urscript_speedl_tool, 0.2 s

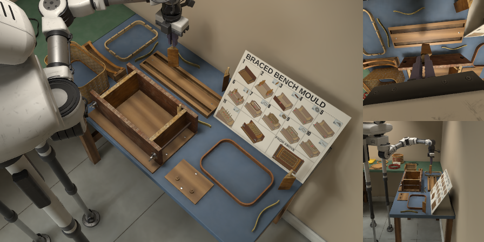R -37 1009 996, 1 100 1, 82 0 -58, 8. Base. Camera 1264, 0 84 54, 100 1 0

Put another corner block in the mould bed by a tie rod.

speedl(in_tool([-0.216, -0.138, -0.032, -0.02, 0.00, -0.21]), a=5)
rq_move(255)
set_base([0.000, 0.000, 0.00])
